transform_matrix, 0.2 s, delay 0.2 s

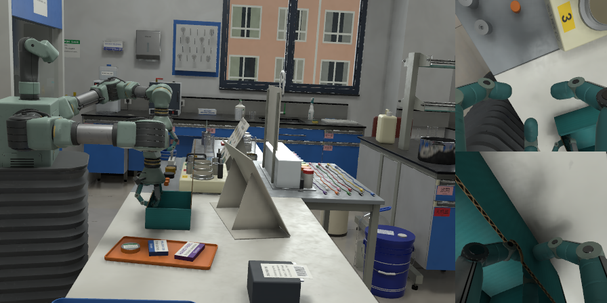R 437 -40 886, 0 0 -100, -32 95 0, 0, tips 0 -8 132, 10 5 132, -6 2 132. L 500 271 1038, 0 0 -100, 100 -8 0, 52, tips 0 34 135, 29 -17 135, -29 -17 135. Base. Camera 278 -1675 1389, 25 95 -17, 97 -25 5
right matrix: -0.947 -0.320 0.004 0.437 -0.320 0.947 0.002 -0.040 -0.004 0.001 -1.000 0.886; gripper: 0.000; thumb: 0.000 -0.008 0.132; index: 0.010 0.005 0.132; middle: -0.006 0.002 0.132
left matrix: 0.080 0.997 -0.002 0.500 0.997 -0.081 -0.001 0.271 -0.002 -0.002 -1.000 1.038; gripper: 0.052; thumb: 0.000 0.034 0.135; index: 0.029 -0.017 0.135; middle: -0.029 -0.017 0.135
base: 0.000 0.000 0.000

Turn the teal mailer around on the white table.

right matrix: -0.947 -0.320 0.003 0.437 -0.320 0.947 0.002 -0.039 -0.003 0.001 -1.000 0.912; gripper: 0.038; thumb: 0.000 -0.027 0.134; index: 0.024 0.014 0.133; middle: -0.024 0.014 0.132
left matrix: 0.080 0.997 -0.002 0.500 0.997 -0.080 -0.002 0.271 -0.002 -0.002 -1.000 1.038; middle: -0.029 -0.016 0.135
